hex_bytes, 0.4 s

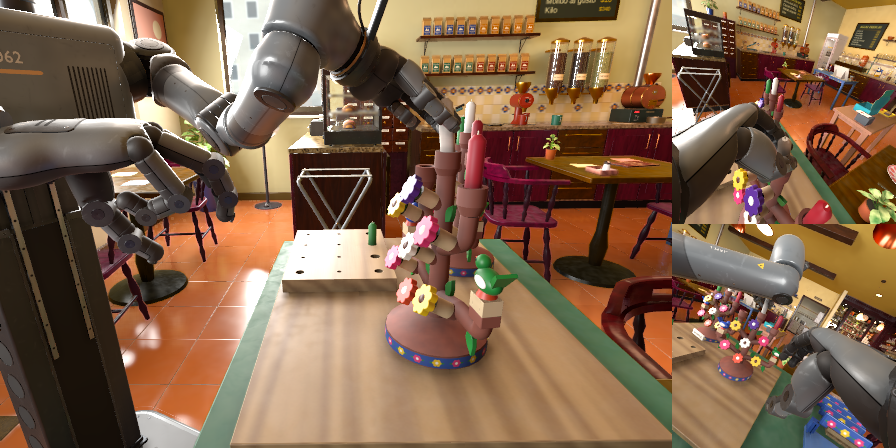R -137 102 315, 45 84 29, 85 -50 14, 60, tips 17 9 123, 27 85 125, 6 85 125, -13 40 67. L 145 29 505, 73 67 -13, -22 4 -98, 10, tips 19 -32 123, 24 -57 124, 6 -60 124, -14 -43 56. Base. Camera 369, -1 31 95, 100 2 0

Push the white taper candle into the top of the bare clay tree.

800800800800800800610800800800800800800800800800800800800800800800800800800C3A7F587980681076E8068007848067FE807831800800800
